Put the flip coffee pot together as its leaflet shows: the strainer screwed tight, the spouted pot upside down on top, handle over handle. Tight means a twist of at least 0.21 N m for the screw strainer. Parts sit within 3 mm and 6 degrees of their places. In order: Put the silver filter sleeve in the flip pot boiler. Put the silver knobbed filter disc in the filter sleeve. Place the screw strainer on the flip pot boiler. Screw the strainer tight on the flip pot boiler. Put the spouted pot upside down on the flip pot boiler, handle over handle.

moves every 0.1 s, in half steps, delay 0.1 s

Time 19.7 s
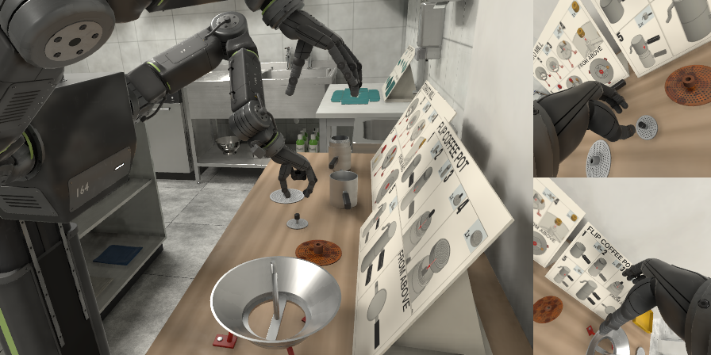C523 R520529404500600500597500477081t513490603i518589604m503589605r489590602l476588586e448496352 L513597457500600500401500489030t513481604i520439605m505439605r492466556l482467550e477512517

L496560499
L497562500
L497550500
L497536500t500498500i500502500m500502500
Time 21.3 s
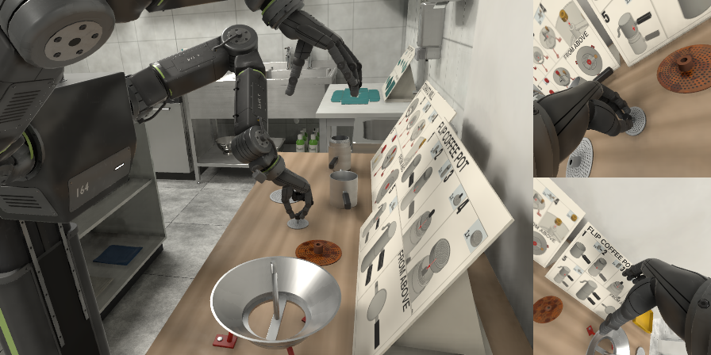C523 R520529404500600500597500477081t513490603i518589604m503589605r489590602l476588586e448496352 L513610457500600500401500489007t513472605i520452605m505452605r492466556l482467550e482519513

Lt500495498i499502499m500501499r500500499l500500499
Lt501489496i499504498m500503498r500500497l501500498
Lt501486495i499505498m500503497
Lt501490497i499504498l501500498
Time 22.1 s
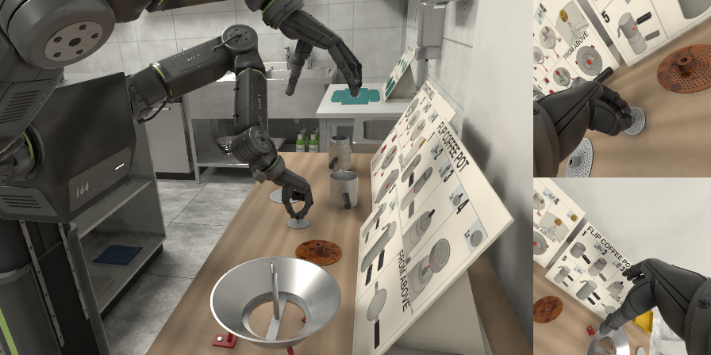C523 R520529404500600500597500477081t513490603i518589604m503589605r489590602l476588586e448496352 L513610457500600500401500489005t513470604i521452605m505452605r492466552l483467547e482519513

L494442528498500499500r500500498
L492414559496500499500t501489497r500500498l500500498e428468589
L491406587493500500500t501489496m500506498r500500498
L487414609493500500500t501487495i499507497m500506497r500499498l500499499
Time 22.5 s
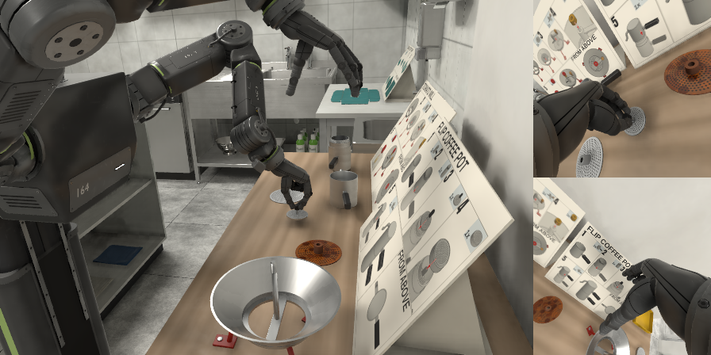C523 R520529404500600500597500477081t513490603i518589604m503589605r489590602l476588586e448496352 L512599465500600498401500488005t513470604i520452605m505452605r492466549l482467544e472515526

L487424624493500500500m500507497l500499499
L486432628493500500500
L487436624491500499500r499499499l500499499
L494444617491502499500e368728580
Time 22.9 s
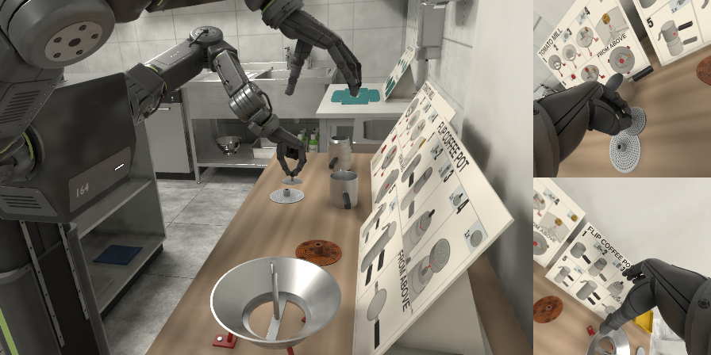C523 R520529404500600500597500477081t513490603i518589604m503589605r489590602l476588586e448496352 L511587486501600494401501488004t513469604i521453605m506452605r492465548l482466543e447528550

L513454615490502500500e404706537
L532462627492502501500e434634509
L544464633492500501500e458572499
L555468631493498500500e480526500
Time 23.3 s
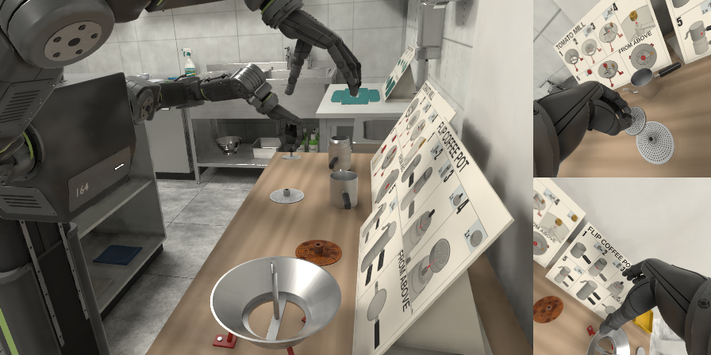C523 R521529404500600500597500477081t513490603i518589604m503589605r489590602l476588586e448496352 L515580506501599487401500489004t513469604i521453605m506452605r491465548l482466543e434556554

L570474622494498498500
L586484614494498498500
L597492605492500497500
L604496602492500497500
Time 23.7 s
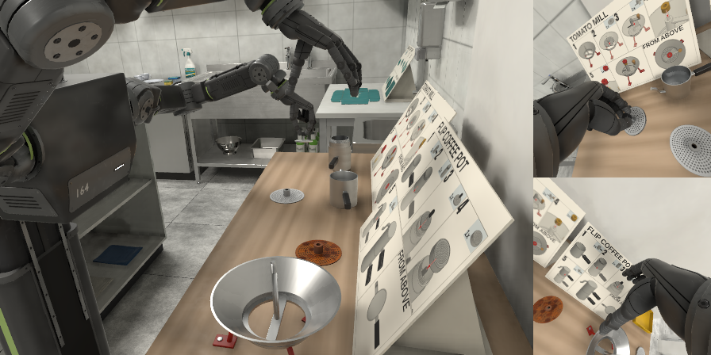C523 R520529404500600500597500477081t513490603i518589604m503589605r489590602l476588586e448496352 L526577523501598483401499489004t513469604i521453605m506452605r491465548l482466543e436552554

L604496602492498497500
L604498602495496496500
L600506600495496496500
L589512582497496493500
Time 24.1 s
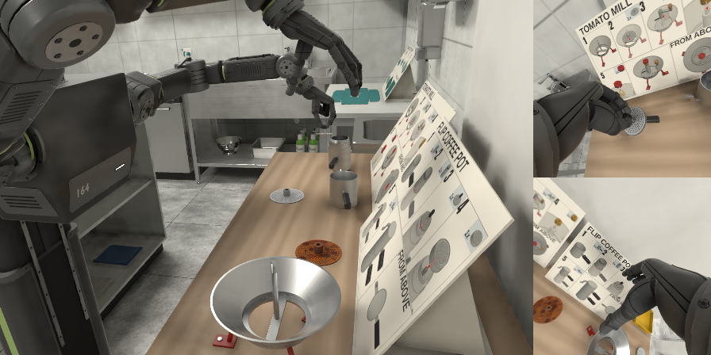C523 R520529404500600500597500477081t513490603i518589604m503589605r489590602l476588586e448496352 L545578541500597477401497490004t513469604i521453605m506453605r491465548l482466543e447531550

L561510552
L532506523
hold
hold
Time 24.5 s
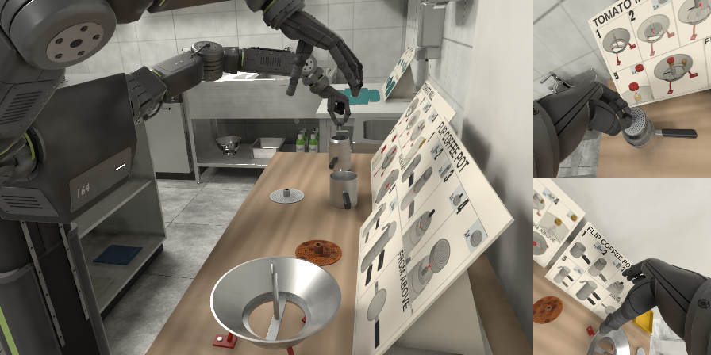C523 R521529404500600500597500477081t513490603i518589604m503589605r489590602l476588586e448496352 L554580547502597476401499489004t513469604i521453605m506452605r491465548l482466543e456528545

Lt502488496i498507498m499508496r500499499l500499500
hold
hold
L494508498503498492500
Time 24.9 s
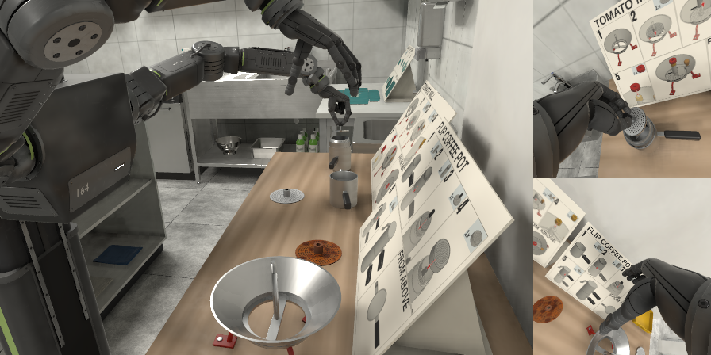C523 R521529404500600500597500477081t513490603i518589604m503589605r489590602l476588586e448496352 L554580547503597476401500489004t514469604i521452605m505453605r491464547l482465543e456528545

L490518497507498487500
L488524496507498487500
L490522497
L493518503
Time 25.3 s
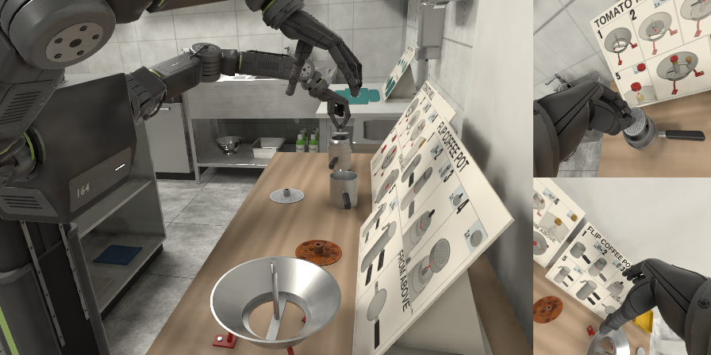C523 R520529404500600500597500477081t513490603i518589604m503589605r489590602l476588586e448496352 L553583548508598479401506488004t514469604i521452605m505453605r491464547l481465543e453530547

L495514506501500498500
L496512505506500499500
L496514502512500501500t500488496m500506497
L497516493523500502500
